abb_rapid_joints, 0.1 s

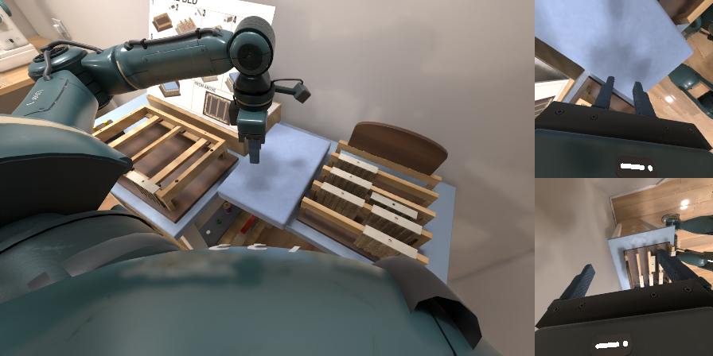R joints 134 25 -130 58 131 -97 -69, 548 -258 349, 0 -1 -100, -100 0 0, 110. L joints 79 60 -72 124 90 -102 1, 367 237 135, -1 2 -100, -89 -46 0, 34. Torso joints 362. Base. Head 31 52. Camera 94 39 464, 53 32 -78, 52 -85 0
T_ROB_R: MoveAbsJ [133.7,25.4,-130.5,57.7,131.2,-97.4,-69.4], vmax, fine, tool0;
T_ROB_R: g_MoveTo 110.0;
T_ROB_L: MoveAbsJ [78.8,59.7,-71.7,124.2,90.2,-101.8,1.2], vmax, fine, tool0;
T_ROB_L: g_MoveTo 33.5;
Set_torso [362.2];
Set_base [0.0,0.0,0.0];
Set_head [31.4,51.6];

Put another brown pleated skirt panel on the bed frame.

T_ROB_R: MoveAbsJ [133.7,25.3,-130.4,57.7,131.3,-97.4,-69.4], vmax, fine, tool0;
T_ROB_L: MoveAbsJ [79.5,48.9,-72.6,119.0,88.4,-102.6,-2.6], vmax, fine, tool0;
Set_base [0.0,0.1,0.0];
